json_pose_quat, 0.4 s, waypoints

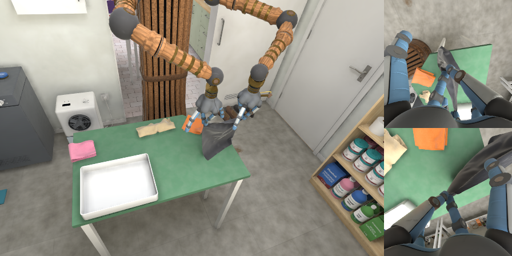R 659 23 1070, 0 0 -100, 97 23 -1, 0, tips 0 -11 184, 116 0 177, 2 3 180, -115 0 177. L 664 258 1067, -1 0 -100, 81 58 0, 0, tips 0 6 182, 115 0 177, -2 -8 183, -115 0 177. Base. Camera 1398 -402 1860, -64 30 -70, 34 94 9
{"right": {"position": [0.659, 0.023, 1.070], "rotation": [0.001, -0.622, -0.783, 0.003], "gripper": 0.000, "thumb": [0.000, -0.011, 0.184], "index": [0.116, 0.000, 0.177], "middle": [0.002, 0.003, 0.180], "ring": [-0.115, 0.000, 0.177]}, "left": {"position": [0.664, 0.258, 1.067], "rotation": [0.002, -0.456, -0.890, 0.001], "gripper": 0.000, "thumb": [0.000, 0.006, 0.182], "index": [0.115, 0.000, 0.177], "middle": [-0.002, -0.008, 0.183], "ring": [-0.115, 0.000, 0.177]}, "base": [0.000, 0.000, 0.000]}

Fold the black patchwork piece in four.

{"right": {"position": [0.692, 0.019, 1.097], "rotation": [-0.002, -0.672, -0.740, 0.004], "thumb": [0.000, 0.014, 0.169], "middle": [0.000, -0.023, 0.164], "ring": [-0.116, 0.000, 0.177]}, "left": {"position": [0.701, 0.253, 1.094], "rotation": [0.003, -0.439, -0.899, -0.001], "thumb": [0.000, -0.014, 0.170], "index": [0.115, 0.000, 0.178], "middle": [0.000, 0.023, 0.165]}}
